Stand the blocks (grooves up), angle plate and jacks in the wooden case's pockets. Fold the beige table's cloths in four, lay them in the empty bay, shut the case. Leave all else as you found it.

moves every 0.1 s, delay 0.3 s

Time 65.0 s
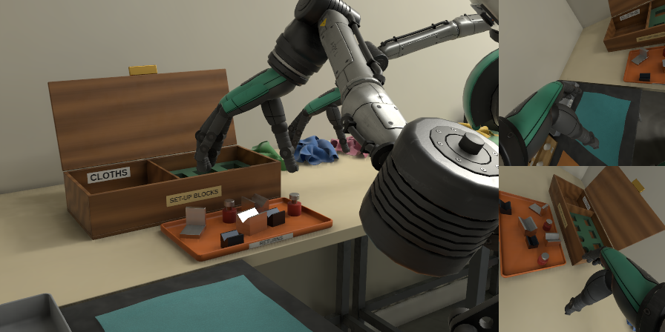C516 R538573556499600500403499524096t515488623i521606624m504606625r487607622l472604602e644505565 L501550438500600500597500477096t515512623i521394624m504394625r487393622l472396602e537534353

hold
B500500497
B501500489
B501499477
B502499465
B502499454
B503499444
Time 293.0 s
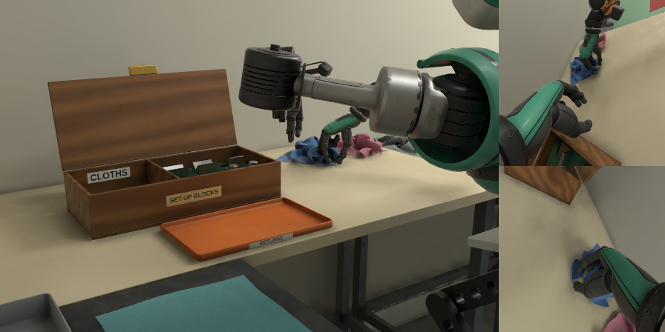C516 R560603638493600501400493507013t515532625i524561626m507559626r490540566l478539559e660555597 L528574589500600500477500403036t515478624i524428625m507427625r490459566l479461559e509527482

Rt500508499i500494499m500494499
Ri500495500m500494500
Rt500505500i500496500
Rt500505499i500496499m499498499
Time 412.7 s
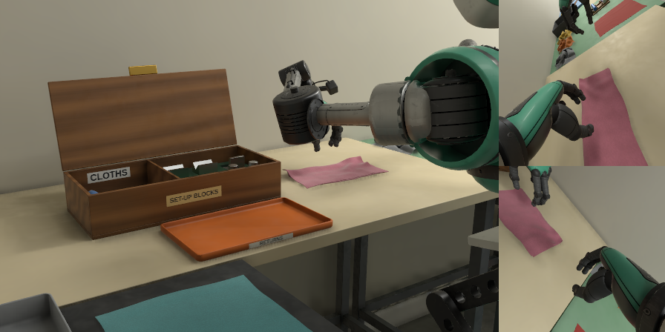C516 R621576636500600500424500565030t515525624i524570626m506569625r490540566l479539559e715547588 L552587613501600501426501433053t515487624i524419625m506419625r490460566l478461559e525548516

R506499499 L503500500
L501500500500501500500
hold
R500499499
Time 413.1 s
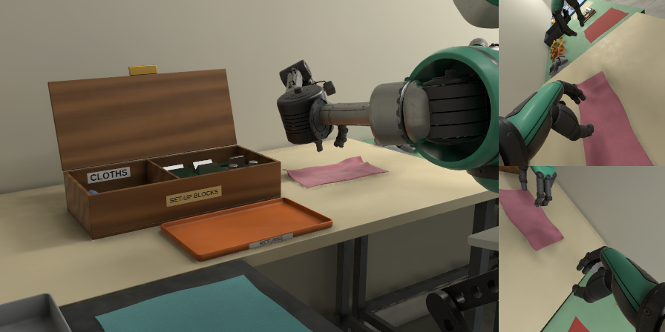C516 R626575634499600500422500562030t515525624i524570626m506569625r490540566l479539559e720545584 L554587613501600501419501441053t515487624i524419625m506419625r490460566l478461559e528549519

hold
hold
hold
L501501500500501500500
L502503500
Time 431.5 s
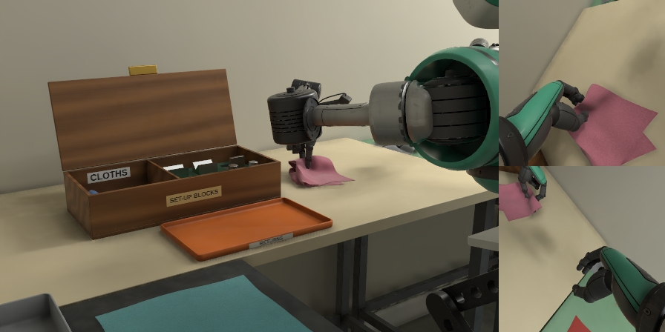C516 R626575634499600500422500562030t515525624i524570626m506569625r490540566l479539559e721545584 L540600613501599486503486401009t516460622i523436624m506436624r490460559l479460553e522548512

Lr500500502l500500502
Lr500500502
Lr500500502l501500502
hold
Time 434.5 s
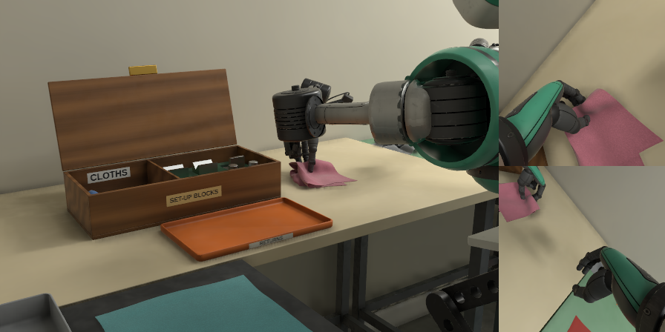C516 R626575634499600500422500562030t515525624i524570626m506569625r490540566l479539559e721545584 L540602612507598481536479409012t515468624i524441626m506440625r490460566l479461559e524548515

Lt500496500i500506500m500505500
Lt500495500i500506499m500506500
Lt500494500i499506499m500506500
Lt500496499i499504499m500504499
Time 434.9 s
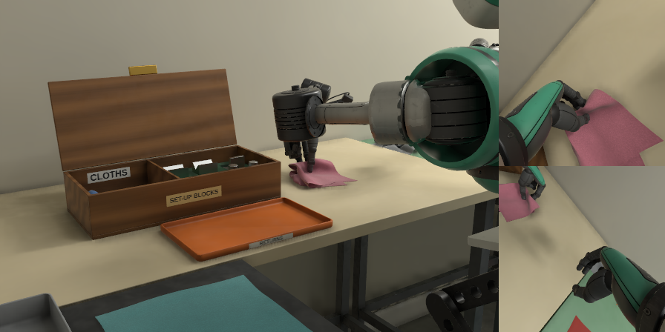C516 R626575634499600500422500562030t515525624i524570626m506569625r490540566l479539559e721545584 L540602612507598481536479409004t515465625i524447626m506446626r490460566l479461559e524548515

Lt501487496i498507498m499506497r500500499
Lt502479493i497510496m499509495r500500497l500500498
Lt502474491i496513495m499511494
Lr500500497l501500497
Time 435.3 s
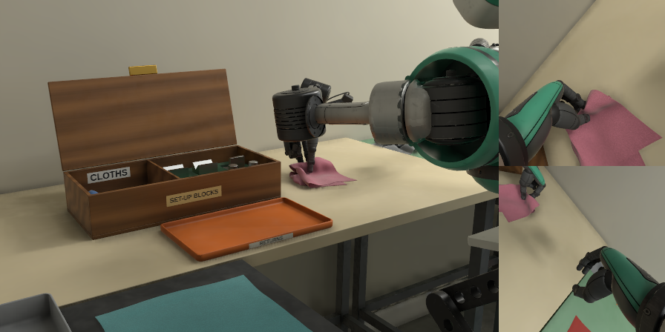C516 R626575634499600500422500562030t515525624i524570626m506569625r490540566l479539559e721545584 L540602612507598481536479409001t515466626i525450626m507449627r490460566l479461559e524548515

Lt502474490i495510496r500500497
Lt503473490m497512494l501499498
Lr500500497l500500498
Ll500500498
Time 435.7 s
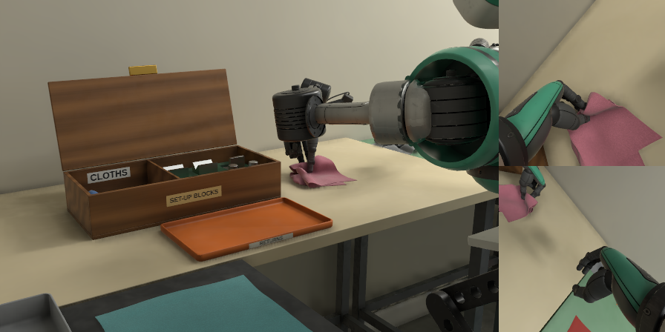C516 R626575634499600500422500562030t515525624i524570626m506569625r490540566l479539559e721545584 L540602611507598481536479409000t515466626i526453625m508449626r490460562l479461557e524548515

Lr500500497l500500498
Ll500499498
Lr500499498l500499498
hold
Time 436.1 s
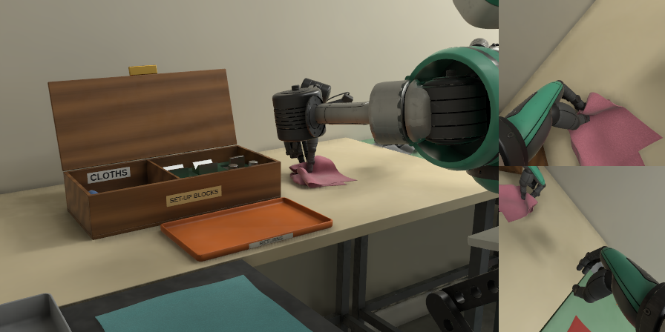C516 R626575634499600500422500562030t515525624i524570626m506569625r490540566l479539559e721545584 L540602612507598481536479409000t514466626i524452625m509450626r490460559l479460554e524548515

Ll500499499
L500501500r499499499l500499499
hold
Lr499499499
Lr500498499
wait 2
L500499499
L501497499501500500500
L501493498502500500500
L502489496503500501500
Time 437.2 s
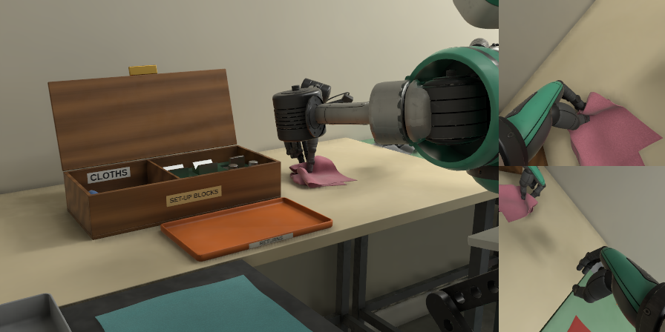C516 R626575634499600500422500562030t515525624i524570626m506569625r490540566l479539559e721545584 L540602612507598481536479409000t514466626i524452625m508450626r490457556l478458551e524548515

L503483494504500502500
L505479492505500502500
L505477491506500502500
L506477489505499502500e490490487
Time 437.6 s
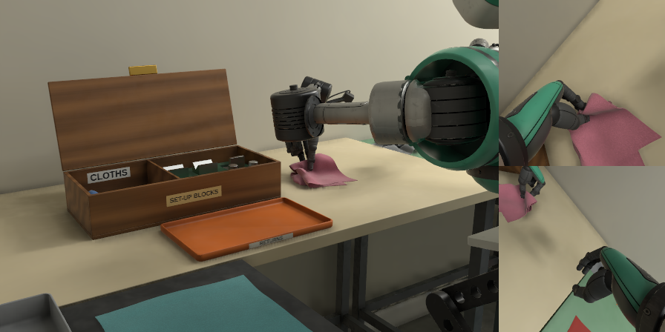C516 R626575634499600500422500562030t515525624i524570626m506569625r490540566l479539559e721545584 L540599611507598483536482408000t514466626i524453625m508450626r490457556l478458551e523547514

L506478488504499502500e491489488
L507479487503499501500
L507481485503499501500
L508482484503499501500
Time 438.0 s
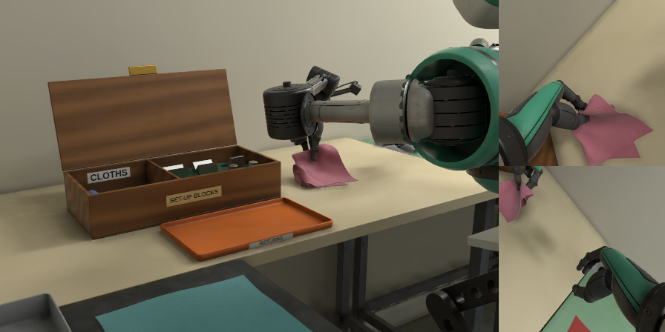C516 R626575634499600500422500562030t515525624i524570626m506569625r490540566l479539559e721545584 L542591608503599491537490408000t514466626i524453625m508450626r490457556l478458551e519544509

L508482483
L507481483502499501500
L508481483502499501500
L507482483502499501500
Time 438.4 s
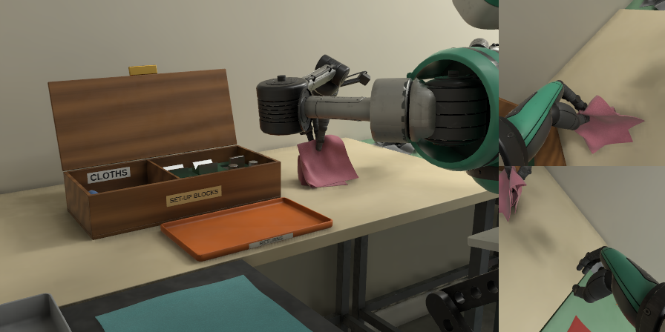C516 R626575634499600500422500562030t515525624i524570626m506569625r490540566l479539559e721545584 L545583602502600496538495408000t514466626i524453625m508450626r490457556l478458551e516541504

L507482484501499500500
L506481484501498500500
L505480484501498500500
L505480484500498500500e498488493
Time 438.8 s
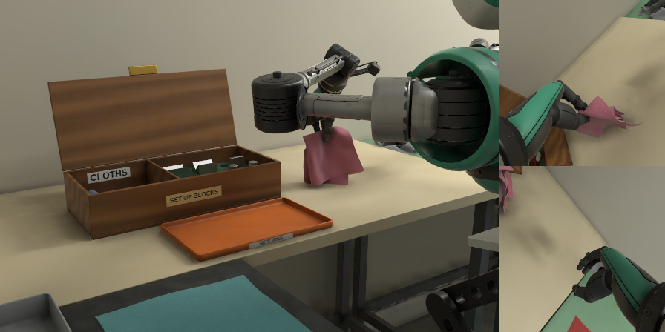C516 R626575634499600500422500562030t515525624i524570626m506569625r490540566l479539559e721545584 L548576595500600499540499408000t514466626i524453625m508450626r490457556l478458551e514539499

L504482486499498500500
L503484489499498500500
L502490492500498500500
L501492495
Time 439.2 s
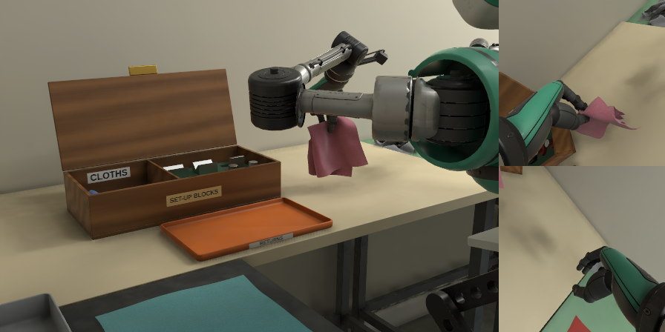C516 R626575634499600500422500562030t515525624i524570626m506569625r490540566l479539559e721545584 L550568589500600501542500409000t514466626i524453625m508450626r490457556l478458551e512536496

L501496497
hold
hold
L500500500
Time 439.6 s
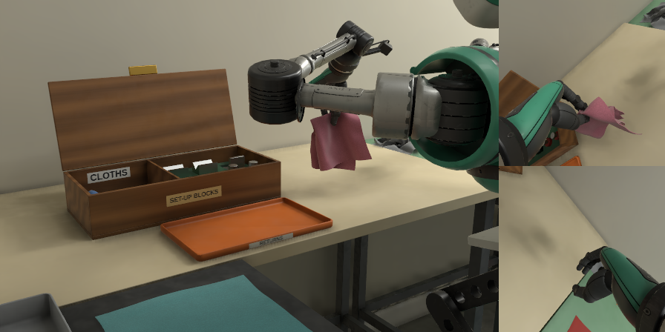C516 R626575634499600500422500562030t515525624i524570626m506569625r490540566l479539559e721545584 L550564585500600501545501410000t514465626i524453625m508450626r490457556l478458551e512534495

hold
hold
hold
hold
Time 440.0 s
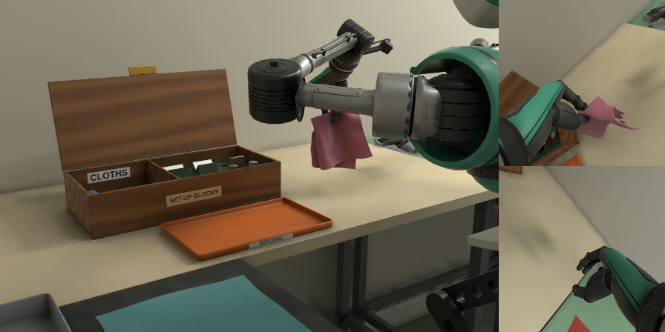C516 R626575634499600500422500562030t515525624i524570626m506569625r490540566l479539559e721545584 L551563585500600500544500410000t514465626i524453625m508450626r490457556l478458551e512533495

hold
hold
hold
hold
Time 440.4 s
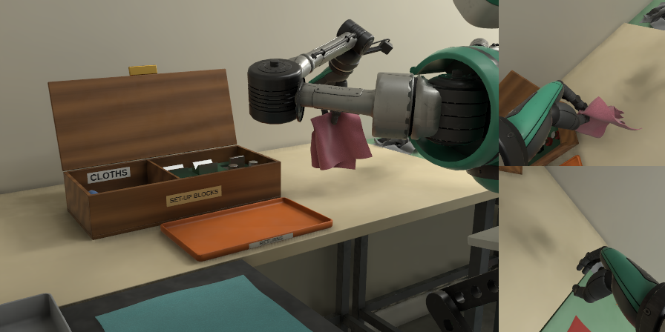C516 R626575634499600500422500562030t515525624i524570626m506569625r490540566l479539559e721545584 L551563585500600500544500410000t514465626i524453625m508450626r490457556l478458551e512533495

hold
R499499500499500501500t500496500i500504500m500504500 L500499500500499500500
R498499499498500502500t500493500i500507500m500507500 L500498501500498500500
R495498499497501503500 L501497502500495500500
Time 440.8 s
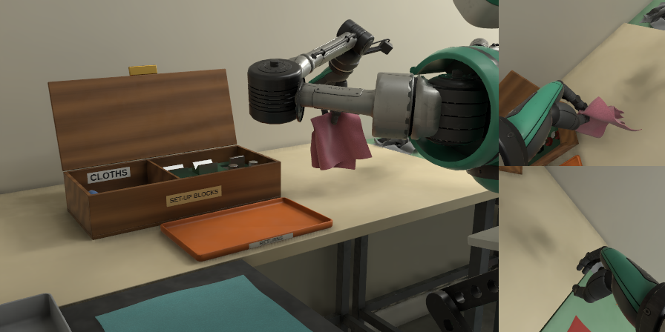C516 R626575634499600500422500562030t515525624i524570626m506569625r490540566l479539559e721545584 L551563585500600500544500410000t514465626i524453625m508450626r490457556l478458551e512533495

R493497498495501504500 L501497502500493500500
R490496498493502506500 L501496503500491500500
R488496498491502508500 L501495504500490500500
R486496497490502509500 L502494505499489500500
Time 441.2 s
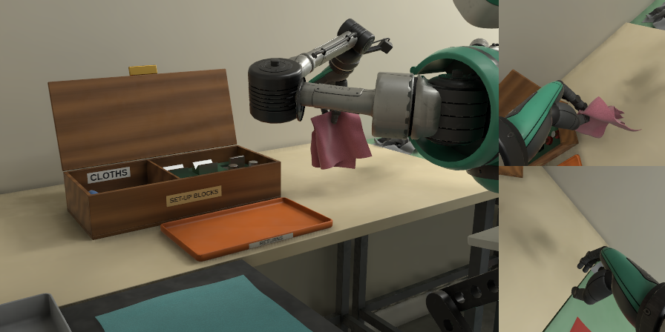C516 R625575634497600497422499563041t515519624i524575626m506575625r490540566l479539559e720545584 L551563586500600500547500412000t514465626i524453625m508450626r490457556l478458551e512533496

R486496497490502509500 L501494505499488500500
R486496497490502508500 L501495505500488500500
R486496497490502508500 L502495504500488501500
R486496497490502509500 L501494504500488501500
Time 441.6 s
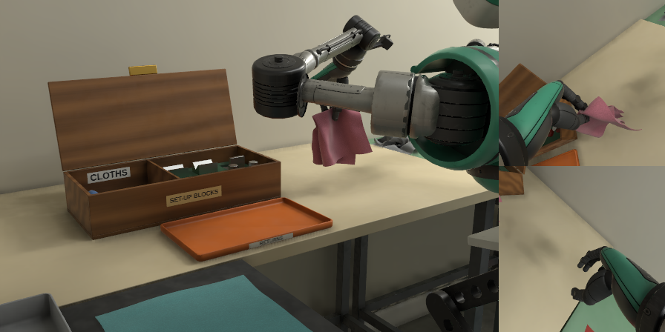C516 R620574633487598486424499565044t515518624i524576626m506576625r490540566l479539559e718546586 L551561587500600500559500419000t514465626i524453625m508450626r490457556l478458551e514532500

R486496496491502509500 L501494504500488500500
R485497496491503509500 L501494505500488500500
R484497495490503509500 L502495505500489500500e509491512
R481498494490502509500 L502494505500489500500e509486510
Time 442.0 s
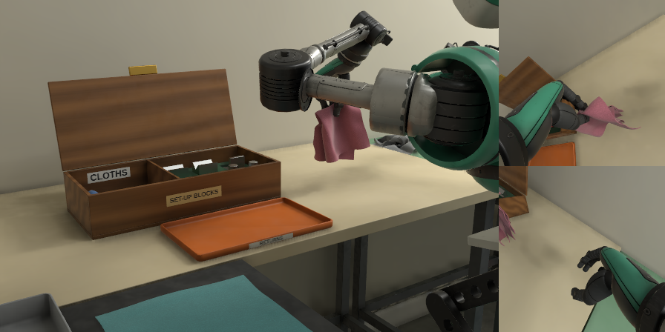C516 R614572631475593473426500567044t515518624i524576626m506576625r490540566l479539559e716548587 L552559589500600500571500430000t514465626i524453625m508450626r490457556l478458551e518530505

R480499493491502509500 L502494504500488500500e510482509
R478498492491503509500 L502493504500488500500e511480508
R478499490491503509500 L502494504500488500500t504473490e511480507
R477499490491502509500 L501494505500489500500e512480507
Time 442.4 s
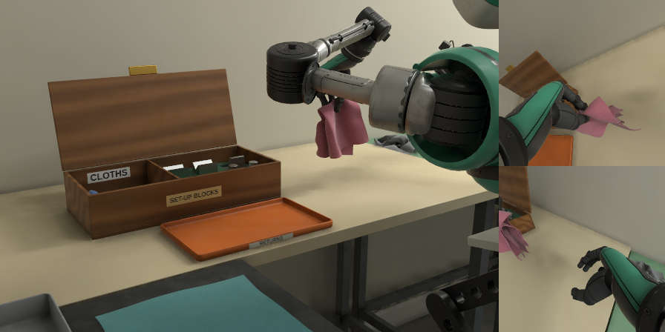C516 R607571629463585462428500569044t515518624i524576626m506576625r490540566l479539559e713551588 L552557591500600500582500442000t514465626i524453625m508450626r490457556l478458551e521526510

R476501490491502510500 L501496505500488500500e512483508
R476498491491503510500 L501493505500488500500e514481507
R477501490491503509500 L501495504500489500500e514484508
R480499492493503508500 L501494504500490500500e512484504
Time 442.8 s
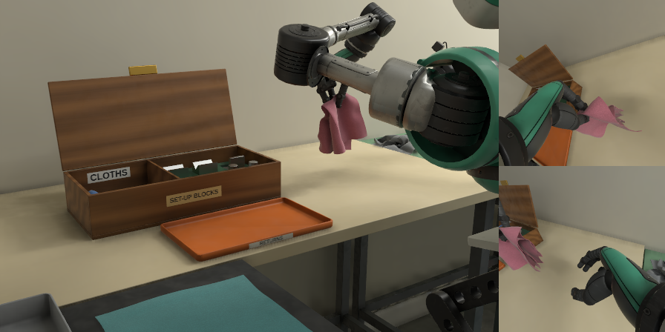C516 R598570625452574453430500572044t515518624i524576626m506576625r490540566l479539559e710554589 L553555593500600500590500457000t513465626i524453625m508450626r490457556l478458551e525519513

R483501493494502506500 L501496503500492500500e510489504
R489500496496501505500 L501496502500495500500e508492504
R493500497497501503500 L501498501500497500500e504494500
Le503495500
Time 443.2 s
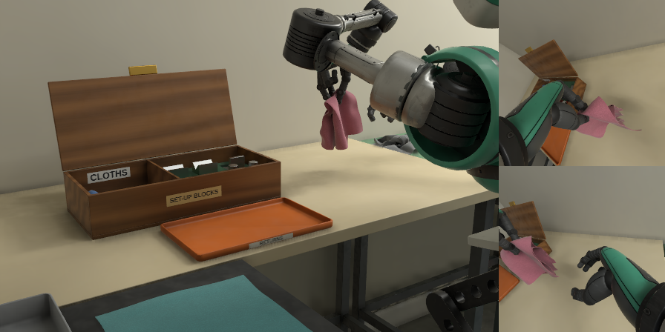C516 R588570621442562447433500574044t515518624i524576626m506576625r490540566l479539559e707557590 L553553595500600500596500471000t513465626i524453625m509450626r490457556l478458551e531512516

hold
hold
hold
hold
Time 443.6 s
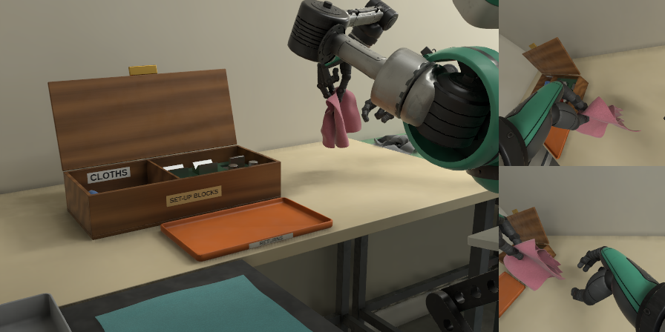C516 R584570620438557446434500575044t515518624i524576626m506576625r490540566l479539559e705559591 L553552596500600500597500477000t513465626i524453625m509450626r490457556l478458551e533509516

hold
R499499498t500504500i500496500m500496500
R497499497500501500500t500506500i500495500m500495500
R495499495500502500500i500495500m500495500
R493499493500503500500t501505499m500498499
R490499490500504500500t501512497i499494498m500494498r500500498l500500498
R487499487500505500500t500502500i500498500m500498500r500501500l500499500
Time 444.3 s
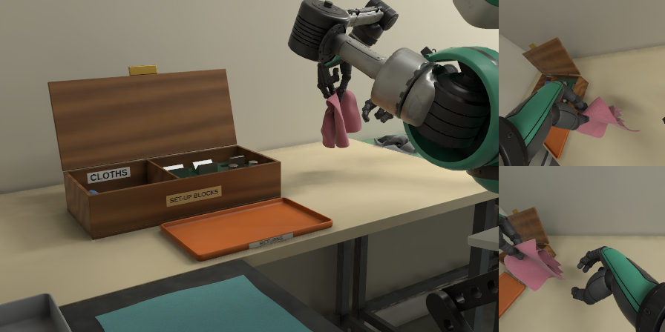C516 R584569619438557446434500576038t515521624i524573626m506573625r490540566l479539559e705559591 L553552596500600500597500477000t513465626i524453625m509450627r490457556l478458551e533509516

R485499486500506500500t500505499i500496499m500496499r500500498l501500499
R485500487500506500500t500493502i501502501m500502501r500500501l501500501
R486502488e494499503
R486504489500502500500l500500501
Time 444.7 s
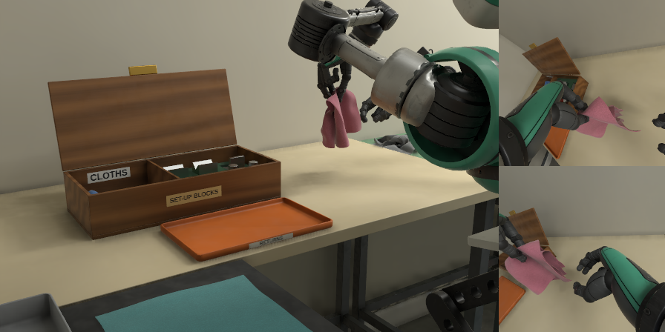C516 R580569616435557449439500579023t515530623i523568624m506568624r490540565l478539558e704559591 L553552596500600500597500477000t513465626i524453625m509450627r490457556l478458551e533509516

R488504490i500501500r500500501
R490504493
R493503495
R496502497
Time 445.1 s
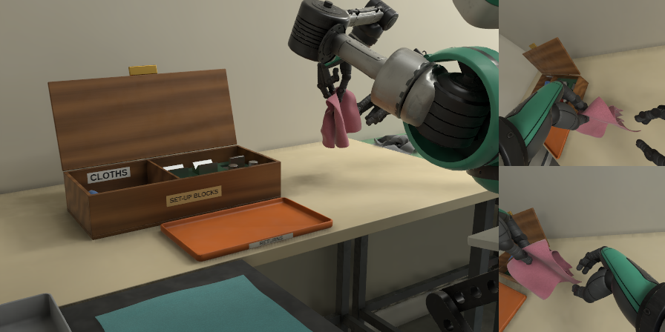C516 R574570611433557453443500582031t515524625i524570625m506570625r490540566l479539559e702558592 L553552596500600500597500477000t513465626i524453625m509450627r490457556l478458551e533509516

hold
hold
R500500500
hold
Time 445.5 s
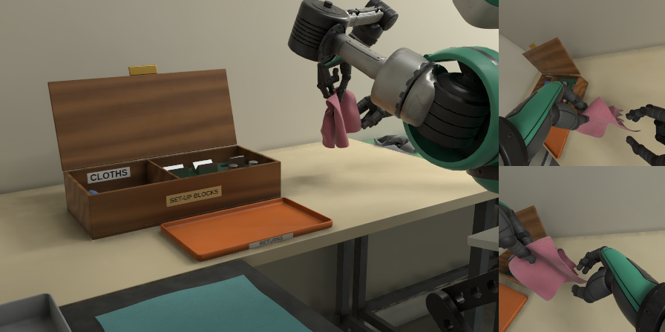C516 R571571609432557453443501582032t515523625i524570625m506570625r490540566l479539559e699560593 L553552596500600500597500477000t513465626i524453625m509450627r490457556l478458551e533509516

hold
Rt500506500i500495500m500496500
hold
Rt500506500i500495500m500495500
Rt500505500i500495500m500495500
Rt500505500i500495500m500495500
Rt500505500i500495500m500495500
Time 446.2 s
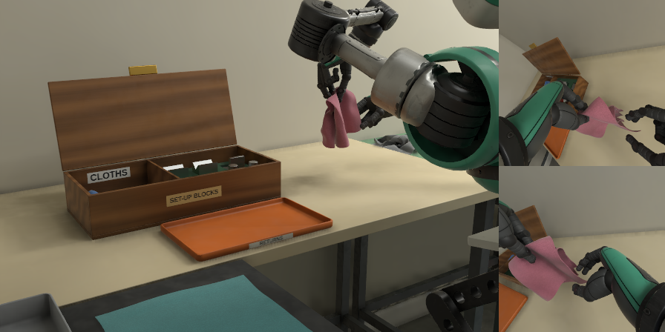C516 R571571609432557453443501582024t515527625i524566625m506567625r490540566l479539559e699560593 L553552596500600500597500477000t513465626i524453625m509449627r490457556l478458551e533509516

Rt500505500i500495500m500495500
Rt499505500i500495500m500495500
Rt499505500i500495500m500495500
Rt500505500i500495500m500495500
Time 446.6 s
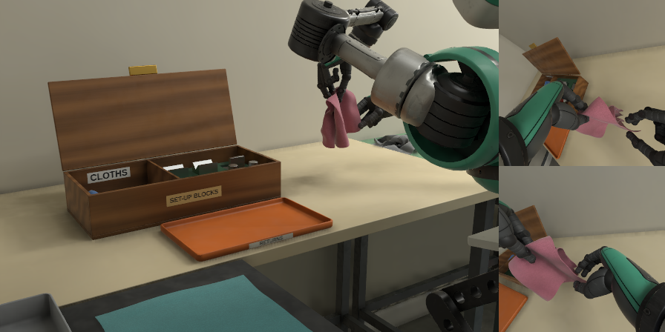C516 R571571609432557453443501582013t516533625i524561625m506561625r490540566l479539559e699560593 L553552596500600500597500477000t513465626i524453625m509449627r490457556l478458551e533509516

Rt500506500i500494500m500495500
Rt500506500i500494500m500495500
Rt500506500i499494499m500495500
Rt500507499i499494498m500494499
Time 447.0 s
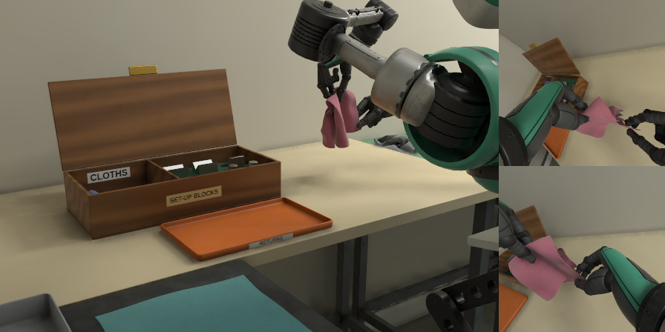C516 R571571609432557453443501582001t515539625i524555626m506555625r490540566l479539559e699560593 L553552596500600500597500477000t513465626i524453625m509449627r490457556l478458551e533509516

Rt501508497i499495498
Rt501516495i498492497m499492496r500500498l500500499
Rt502522492i496490496m499490494r500500497l500500497
Rt502523492i496490496m499489494l501500497
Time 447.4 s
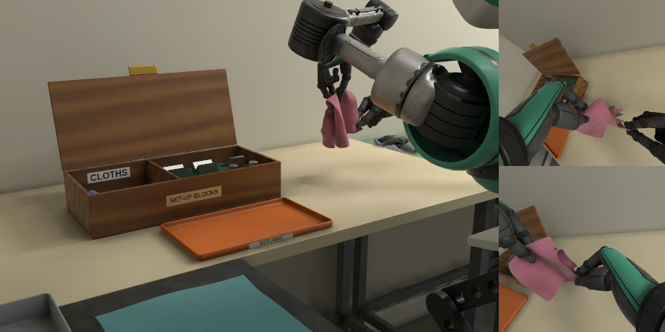C516 R571571609432557453443501582000t515540626i524550626m507552627r490540566l479539559e699560593 L553552596500600500597500477000t513465626i524453625m509449627r490457556l478458551e533509516

Ri496490496r500500497
Rr500500497l501501498
Rl500500498
Rt502523492r500500497l500500498
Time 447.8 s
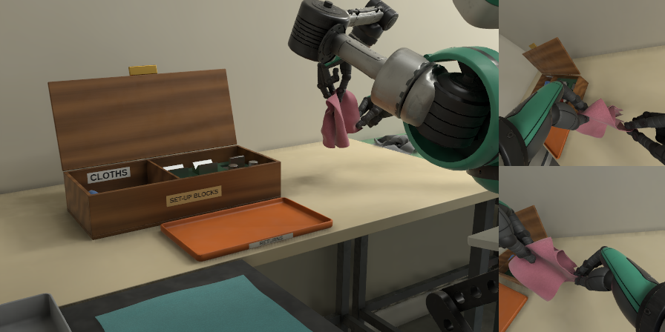C516 R571571609432557453443501582000t515541626i524550625m507551626r490540564l479539557e699560593 L553552596500600500597500477000t513465626i524453625m509449627r490457556l478458551e533509516

Rl500500498
Rr500501497l500501498
Rl500501498
Rr500501498l500501498
hold
R500499500r499501499l500501499 L500499500
R500496500r499501499 L500496499
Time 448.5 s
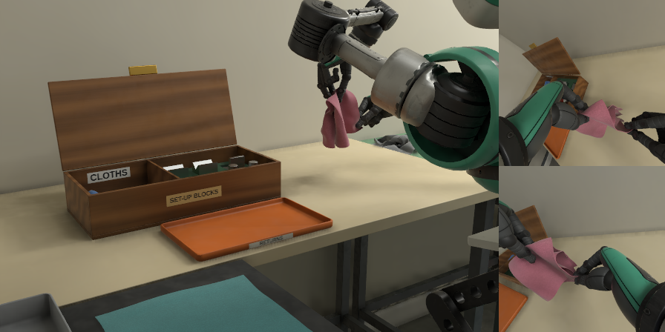C516 R571571609432557453443501582000t515541626i524549625m509551627r491541558l479541552e699560593 L553552596500600500597500477000t513465626i524453625m509449627r490457556l478458551e533509516

R500491499 L500491499e504489497
R499484498r500501499 L499483499e507482495
R499476498 L499475499e509478493
R498467498r500501499 L498467498e510477492
R498460498 L497460498e511478492
